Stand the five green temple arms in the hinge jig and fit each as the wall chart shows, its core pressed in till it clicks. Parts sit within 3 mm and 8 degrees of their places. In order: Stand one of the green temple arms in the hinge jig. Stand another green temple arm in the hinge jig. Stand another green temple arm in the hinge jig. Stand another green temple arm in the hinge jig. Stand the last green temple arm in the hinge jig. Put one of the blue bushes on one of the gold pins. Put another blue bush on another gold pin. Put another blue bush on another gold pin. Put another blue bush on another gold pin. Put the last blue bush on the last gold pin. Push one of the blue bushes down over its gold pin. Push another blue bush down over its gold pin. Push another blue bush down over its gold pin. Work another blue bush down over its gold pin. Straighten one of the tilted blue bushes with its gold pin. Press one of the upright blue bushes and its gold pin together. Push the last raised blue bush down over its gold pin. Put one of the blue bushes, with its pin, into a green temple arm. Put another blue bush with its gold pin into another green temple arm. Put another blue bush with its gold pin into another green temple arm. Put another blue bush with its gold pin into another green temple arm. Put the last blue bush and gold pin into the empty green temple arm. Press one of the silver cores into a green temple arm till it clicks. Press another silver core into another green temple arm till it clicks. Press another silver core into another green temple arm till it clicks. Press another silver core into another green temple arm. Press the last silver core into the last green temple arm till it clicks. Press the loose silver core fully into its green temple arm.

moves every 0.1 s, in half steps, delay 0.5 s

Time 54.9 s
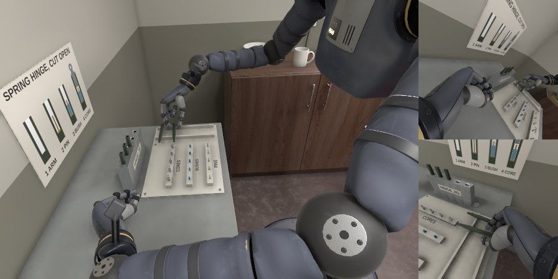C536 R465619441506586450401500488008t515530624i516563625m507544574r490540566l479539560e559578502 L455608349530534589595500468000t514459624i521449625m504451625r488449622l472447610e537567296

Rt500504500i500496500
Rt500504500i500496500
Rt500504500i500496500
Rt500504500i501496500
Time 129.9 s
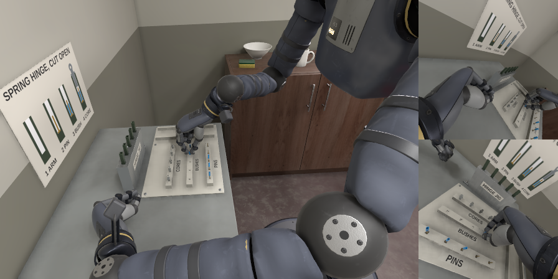C536 R482618403491600500401491495000t515540625i516556625m506544572r490540565l479539558e553592471 L455608349530534589595500468000t514461623i521452625m504451625r488449622l472447610e537567296

R538482502
R552484503
R552490503
R538496502
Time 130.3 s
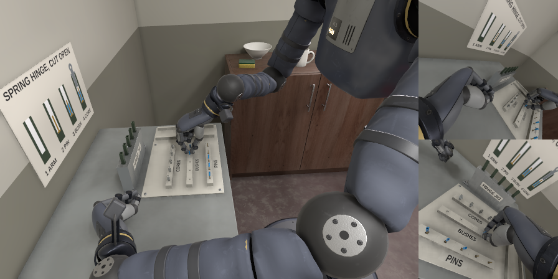C536 R482617403491600500401491495000t515540625i516556625m506544572r490540564l479539558e553592471 L455608349530534589595500468000t514461623i521452625m504451625r488449622l472447610e537567296

R524502501
R512504501
R504502500
hold
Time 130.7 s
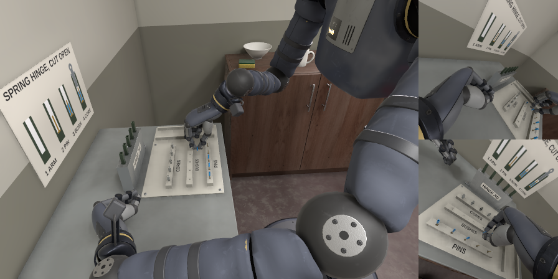C536 R491613404491600499401491495000t515540625i516556625m506544572r490540564l479539558e559593473 L455608349530534589595500468000t514461623i521452625m504451625r488449622l472447610e537567296

hold
R500500500
hold
hold
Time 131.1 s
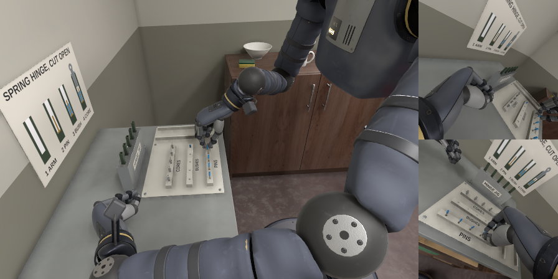C536 R496613404491600500401491495000t515540625i516556625m506544572r490540564l479539558e561594473 L455608349530534589595500468000t514461623i521452625m504451625r488449622l472447610e537567296

hold
R500502500
R500504502
R500504502
R500504500
R502506500
R502506500
R500504500
hold
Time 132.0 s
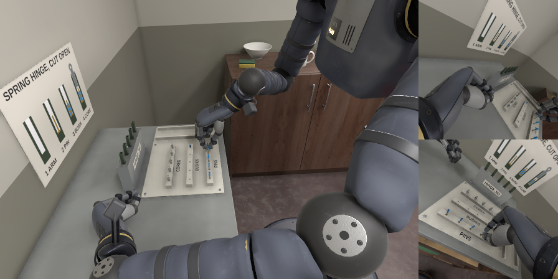C536 R496614404491600500401491495000t515540625i516556625m506544572r490540564l479539558e561594474 L455608349530534589595500468000t514461623i521452625m504451625r488449622l472447610e537567296

R500502500
hold
hold
hold
